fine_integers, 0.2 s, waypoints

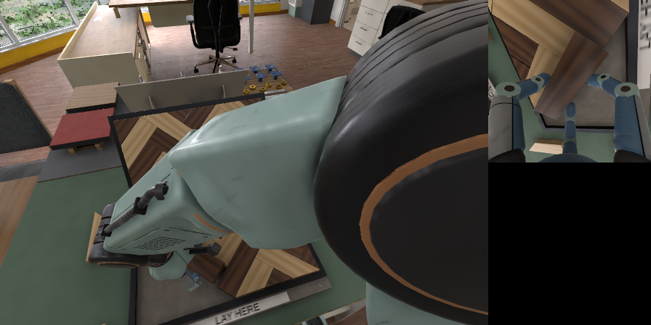R 283 259 62, 18 -18 -97, -69 67 -26, 61, tips 0 -42 147, 33 20 146, -30 19 146. Base. Camera 57 188 601, 66 -19 -72, -27 -96 0
28344,25873,6246,-11763,27853,-3650,6133,0,-4239,14690,3298,1970,14613,-2975,1878,14614,0,0,0

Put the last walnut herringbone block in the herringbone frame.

28373,25968,5446,-11764,27852,-3655,4628,0,-3655,14594,3276,1675,14593,-2851,1397,14526,-8,17,0
